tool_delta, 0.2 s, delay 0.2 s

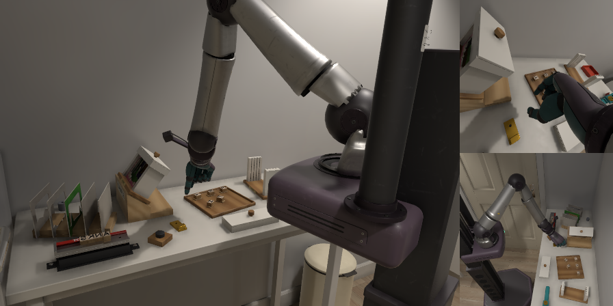R -112 425 1010, -26 96 6, 18 -1 98, 19, tips 15 23 124, 15 71 125, 6 43 74, -10 40 66, -21 39 59. Base. Camera 533, 1 29 96, 100 -4 0

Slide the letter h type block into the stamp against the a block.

R452578498492531523500t500500500i500500500m500500500r500500499l500500500 B500500500
